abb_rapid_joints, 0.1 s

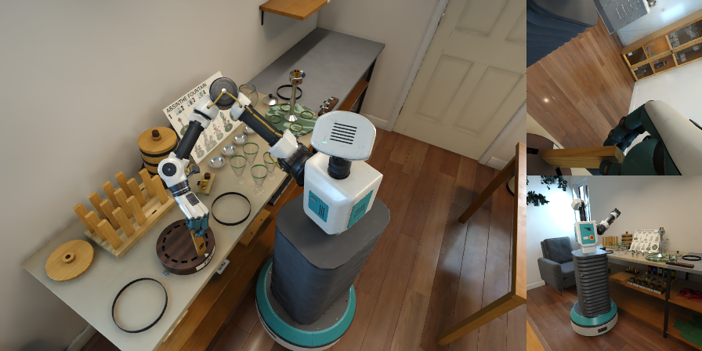R joints -17 130 108 1 52 40, 452 -214 989, 34 22 -91, -37 93 9, 11, tips 15 33 125, 22 59 126, 5 60 125, -10 40 66, -22 39 60. Torso joints 229. Base. Camera 632 333 1857, -44 -51 -74, -78 62 3
MoveAbsJ [-17.4,129.6,108.5,0.8,51.7,40.2], vmax, fine, tool0;
g_MoveTo 11.2;
Set_thumb [15.2,33.4,125.0];
Set_index [21.5,59.5,126.1];
Set_middle [4.6,59.7,125.5];
Set_ring [-9.7,40.3,66.0];
Set_little [-21.7,38.9,59.8];
Set_torso [228.7];
Set_base [0.0,0.0,0.0];

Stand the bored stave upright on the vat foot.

MoveAbsJ [-14.9,129.8,107.5,0.2,54.2,42.4], vmax, fine, tool0;
g_MoveTo 14.7;
Set_thumb [15.2,31.4,125.0];
Set_index [21.5,62.5,126.1];
Set_middle [4.6,62.7,125.5];
Set_little [-21.5,38.9,59.3];
Set_base [0.0,0.1,0.0];
